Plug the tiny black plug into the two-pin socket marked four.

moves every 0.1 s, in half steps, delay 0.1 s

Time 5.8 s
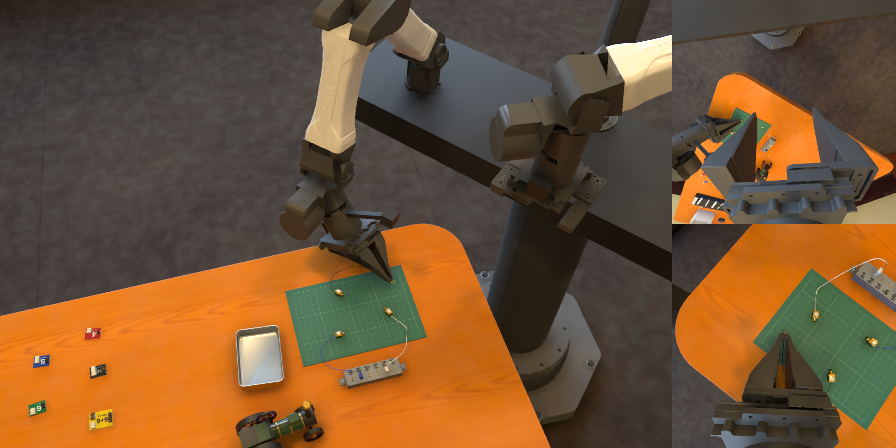C553 R515766417545582464432506427007 L575716417500600500579499439075

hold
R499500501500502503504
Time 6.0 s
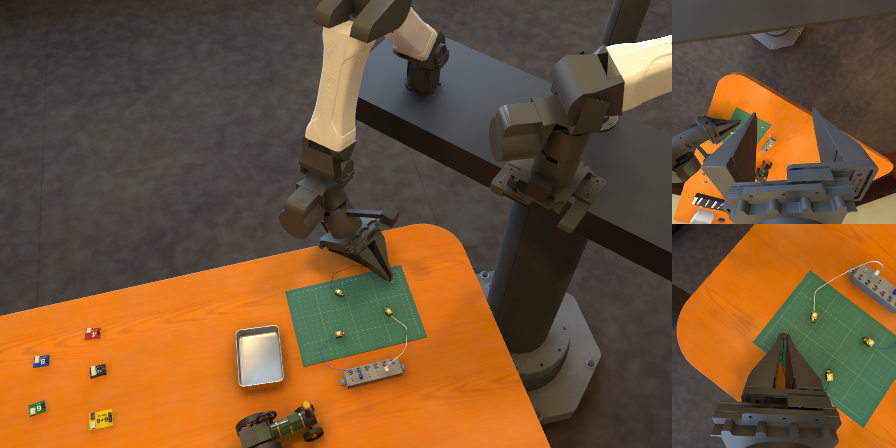C553 R515766417545582464432505427008 L575716417500600500579499439075

hold
hold
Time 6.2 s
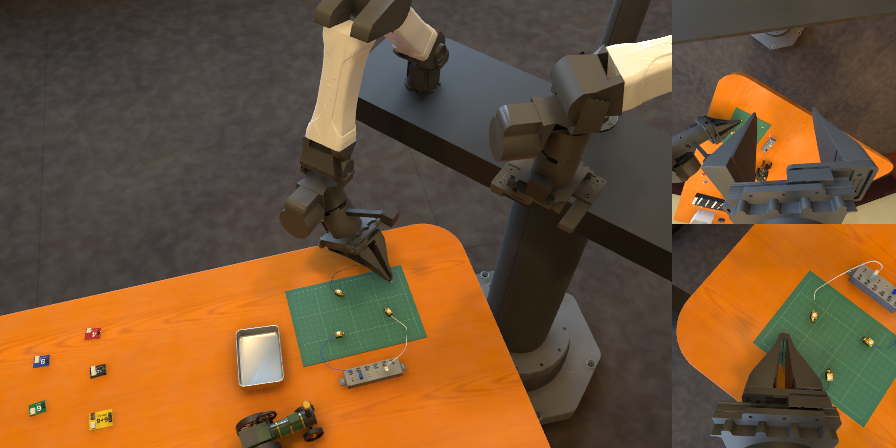C553 R515766417545582464432505427007 L575716417500600500579499439075

hold
R495494491504492513490
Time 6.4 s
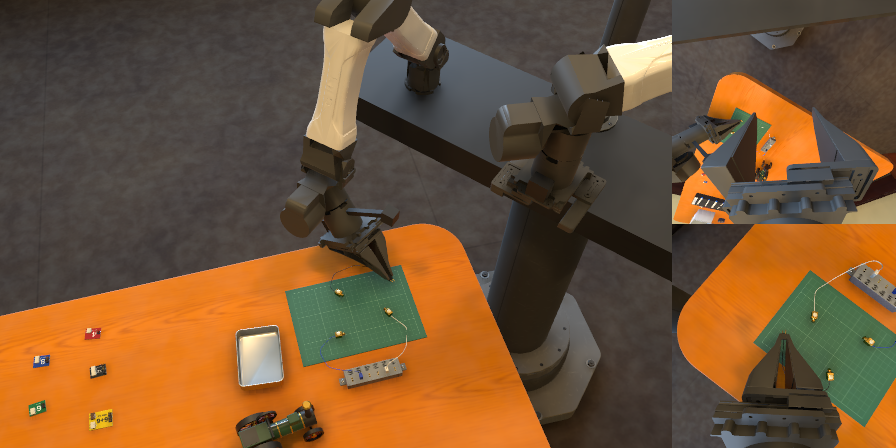C553 R515766417545582464432505427007 L575716417500600500579499439075

R492488483506486524500
R490482474507480531500
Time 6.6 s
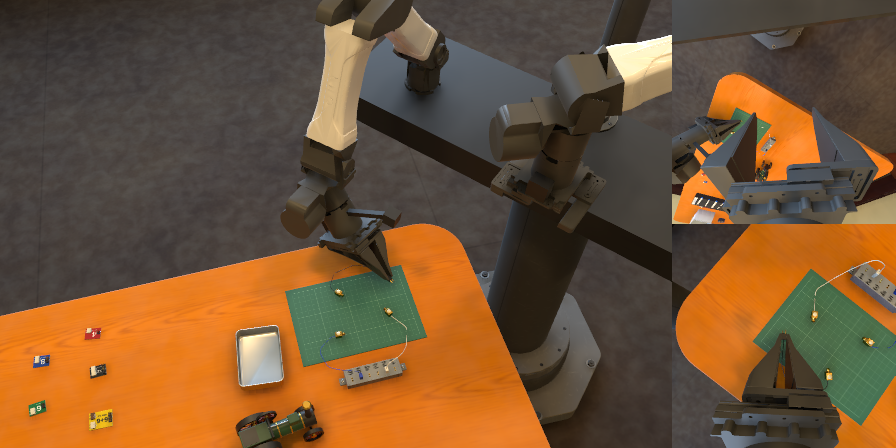C553 R515765415540586468435502424007 L575716417500600500579499439075

R490482471508480533500
R489482467508478536500
